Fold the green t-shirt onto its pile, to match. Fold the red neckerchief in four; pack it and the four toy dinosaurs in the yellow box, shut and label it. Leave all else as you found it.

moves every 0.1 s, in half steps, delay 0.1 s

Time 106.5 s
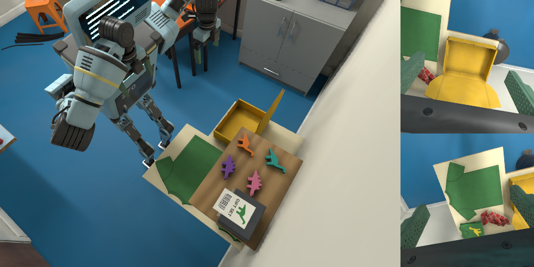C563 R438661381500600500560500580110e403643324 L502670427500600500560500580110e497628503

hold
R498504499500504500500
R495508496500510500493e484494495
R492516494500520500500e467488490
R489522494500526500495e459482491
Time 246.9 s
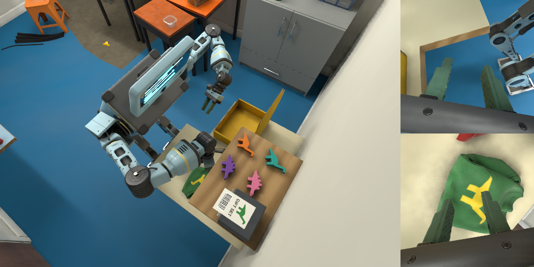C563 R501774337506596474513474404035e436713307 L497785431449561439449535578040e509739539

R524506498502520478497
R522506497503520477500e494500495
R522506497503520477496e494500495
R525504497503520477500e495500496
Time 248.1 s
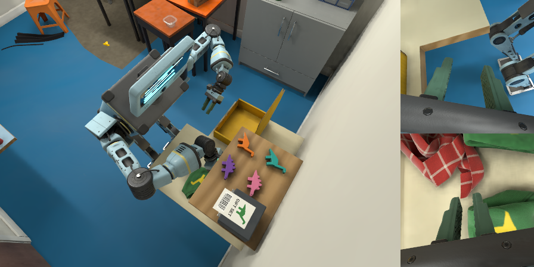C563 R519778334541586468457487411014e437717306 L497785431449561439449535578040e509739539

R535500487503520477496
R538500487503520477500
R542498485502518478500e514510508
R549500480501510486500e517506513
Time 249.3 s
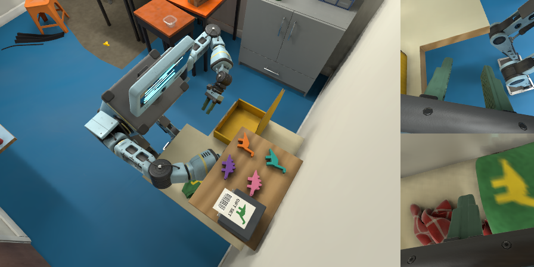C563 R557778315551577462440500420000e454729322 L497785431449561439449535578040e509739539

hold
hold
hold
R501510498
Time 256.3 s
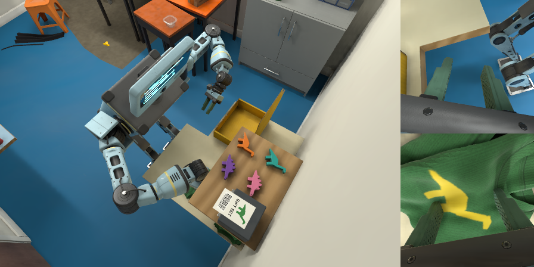C563 R489793325500600500455500411070e420726294 L497785431449561439449535578040e509739539

R496500502500484500500
R496500502500480500500
R496500502500478500500
R494502501500478500500
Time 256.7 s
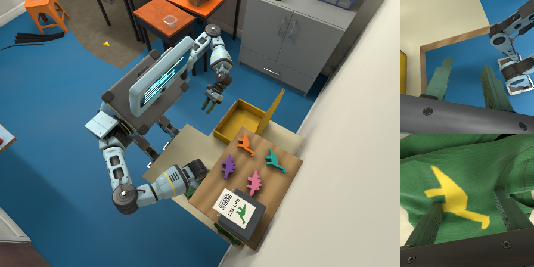C563 R488793326500600500468500405070e420726293 L497785431449561439449535578040e509739539

R494502501500478500500e494496498
R494500501500478500500
R494500501500480500500
R493500499500480500500
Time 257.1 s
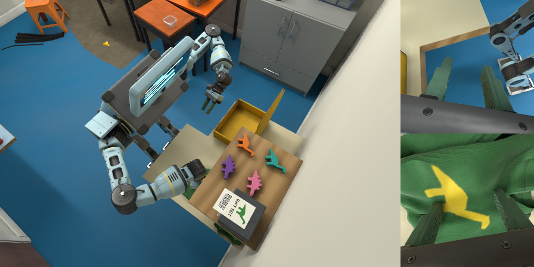C563 R487793326500600500484500401070e419726293 L497785431449561439449535578040e509739539

R494500498500478500500
R494500498500478500500
R494500498500478500500
R492500497500478500500
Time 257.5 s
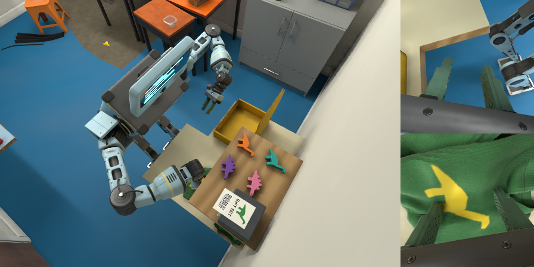C563 R486793325500600500500500400070e417727292 L497785431449561439449535578040e509739539

R492502497500478500500
R494502498500478500500
R494500498500478500500
R492500497500478500500
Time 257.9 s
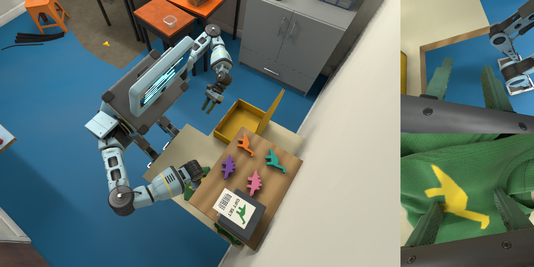C563 R484793325500600500517500401070e416727292 L497785431449561439449535578040e509739539

R492500497500480500500
R492500497500480500500e496496499
R492500497500478500500e496496499
R491500495500478500500e490498497
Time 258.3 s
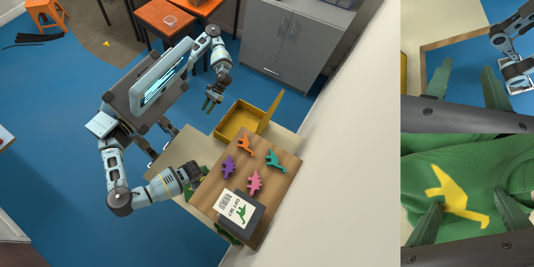C563 R482793324500600500533500406070e414727291 L497785431449561439449535578040e509740539

R492500494500478500500
R491502493500478500500
R488504493500478503500
R489498491500478500500
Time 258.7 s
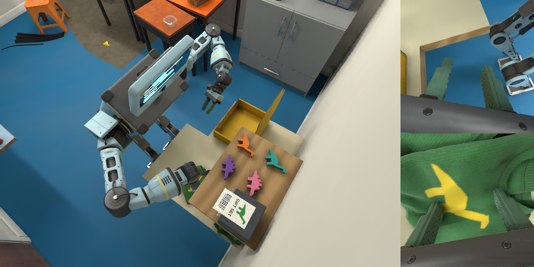C563 R480794323500600500548500412070e412727290 L497785431449561439449535578040e509738539

R490500490500480500500
R489500489500480500500
R489500489500478500500
R489500489500478500500
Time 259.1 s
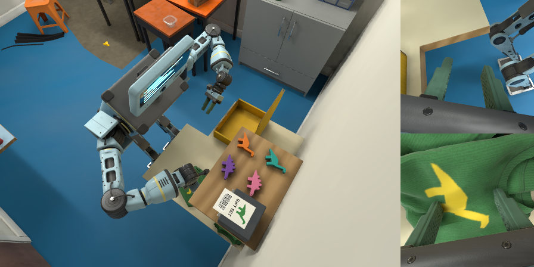C563 R478793320500600500562500421070e408728289 L497785431449561439449535578040e509738539

R487500487500478500500
R487500487500478500500
R487500487500478500500
R487500487500480500500
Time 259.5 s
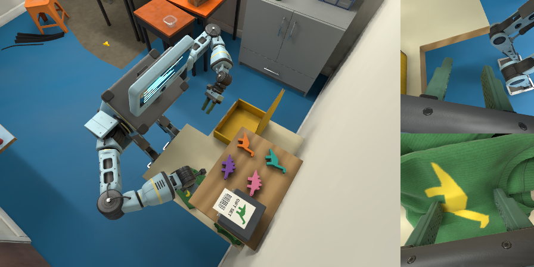C563 R475793317500600500576500434070e405729288 L497785431449561439449535578040e509738539

R489502489500484500500
R492502491500488500500
R496500495
R498500499499498502500
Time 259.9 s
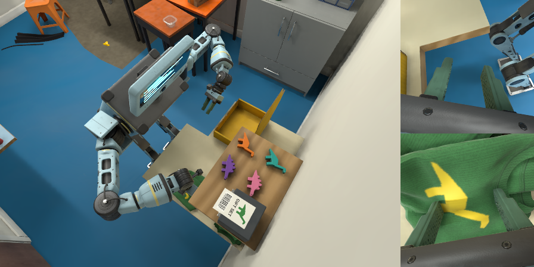C563 R473793316500600500580500440070e402729287 L497785431449561439449535578040e509738539

hold
hold
hold
R500488500
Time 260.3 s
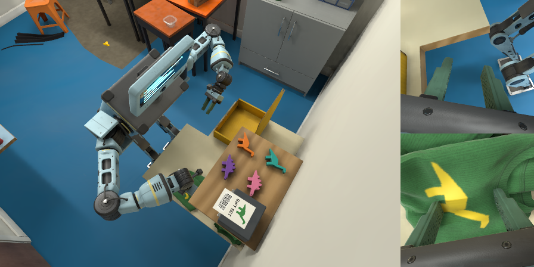C563 R473793316500600500580500440070e403729288 L497785431449561439449535578040e509738539

R500474500e499482502
R500462500
R500456500501500498500
R500460500502500497500
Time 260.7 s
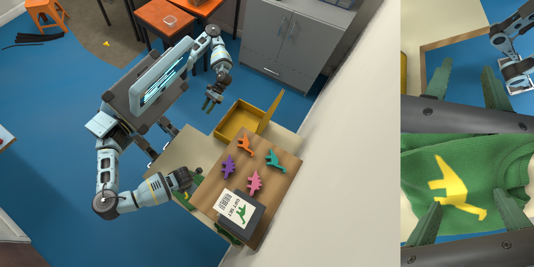C563 R473786316500600500580500440070e402725288 L497785431449561439449535578040e509739539

R500470503506500495503
R501478506516500489500
R499482504522500484493
R494486505525500481500
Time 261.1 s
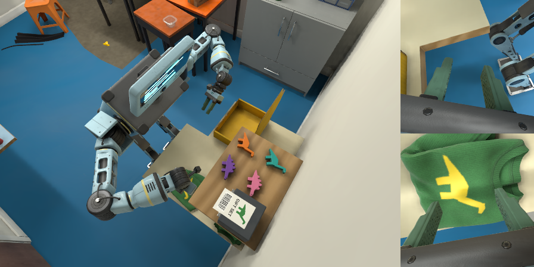C563 R473780317508599510580500440066e396726287 L497785431449561439449535578040e509739539

R492486507525500481500
R491486508525500481500
R488488509525500481497
R487490507526500482500
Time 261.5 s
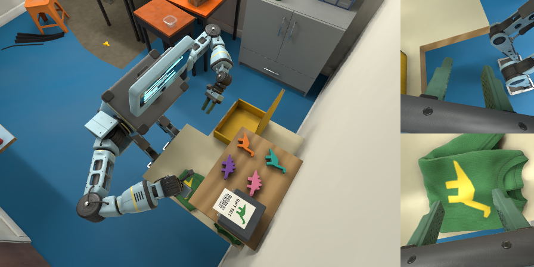C563 R471778318522593528580500440063e384730286 L497785431449561439449535578040e509739539

R487488507528500481500e448514502
R487490507526500480500
R488492509525500481496
R488494509526498482500
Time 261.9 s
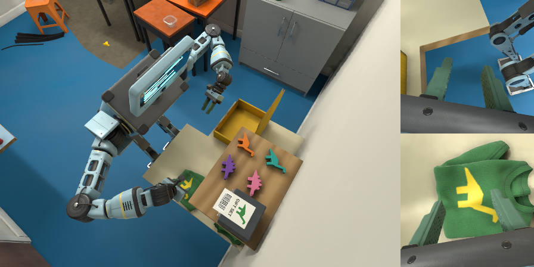C563 R468775320535582546580500440059e373734286 L497785431449561439449535578040e509739539

R491494508526498482500
R492496507526500480500
R492498507526500480497
R489498507525500481507
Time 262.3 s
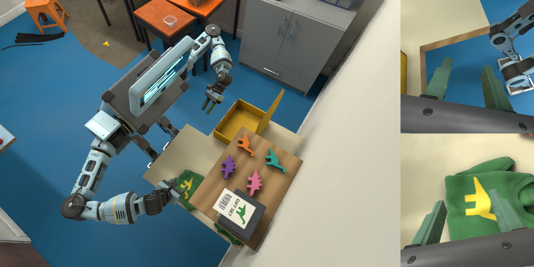C563 R466774322545566561580500441056e365739288 L497785431449561439449535578040e509739539

R489498507526500482500
R491500505526500482500
R491502505525500481500
R489504507526500480500
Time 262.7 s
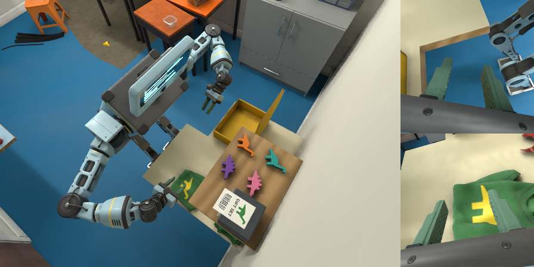C563 R464774323553546571580500440056e359742290 L497785431449561439449535578040e509739539

R491504505526500480496
R491504505525500481500
R491506505526500482500
R491508505526500482500
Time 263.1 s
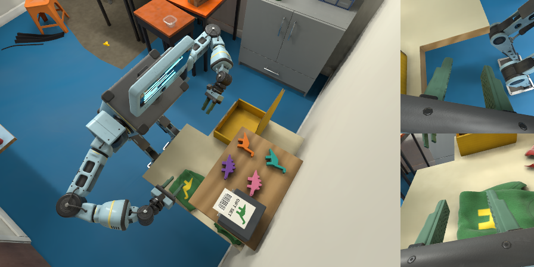C563 R462776325559521578580500440052e356745291 L497785431449561439449535578040e509739539

R489510504525498481500
R492510504519498485500
R495506504514500488503
R497502500
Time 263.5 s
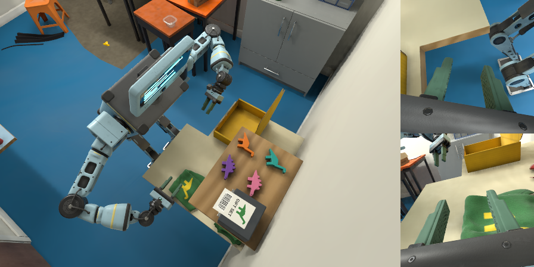C563 R460777325559505580580500440055e356749292 L497785431449561439449535578040e509739539

R497502500503500500495
R500500500
R500500500500500500500
hold
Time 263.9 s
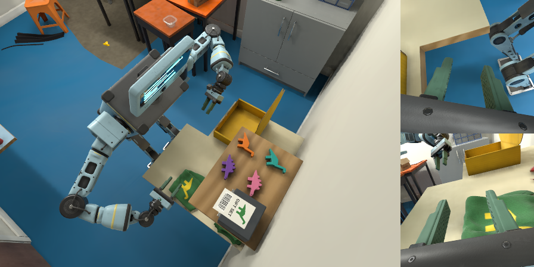C563 R460777325560504580580500440050e356749292 L497785431449561439449535578040e509739539

hold
R498510503500500497500
R495522506496502495500e500500500
R492532507493504492503e497498500
R489536507493504489500
